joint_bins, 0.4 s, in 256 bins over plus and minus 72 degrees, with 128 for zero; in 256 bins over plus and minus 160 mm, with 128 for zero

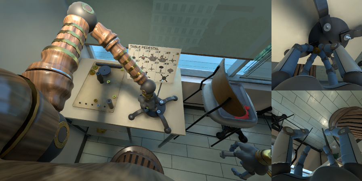R joints 107 88 -128 134 60 -65 -55, 303 -500 933, 0 0 -100, 0 100 0, 80, tips 0 -50 179, 50 0 179, 0 50 179, -50 0 179. L joints 22 96 -132 124 62 -50 -91, 473 47 924, 7 -7 -99, 92 -38 9, 19, tips 0 21 178, 20 -9 178, -7 -17 177, -18 3 177. Torso joints 472. Base. Camera 101 19 1703, 52 17 -84, 31 -95 0

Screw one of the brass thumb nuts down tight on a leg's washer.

128 128 128 128 128 128 128 104 128 128 128 128 128 128 128 128 128 128 128 128 128 128 128 128 128 129 126 5 128 128 128 128 132 128 131 127 129 127 126 129 128 128 128 128
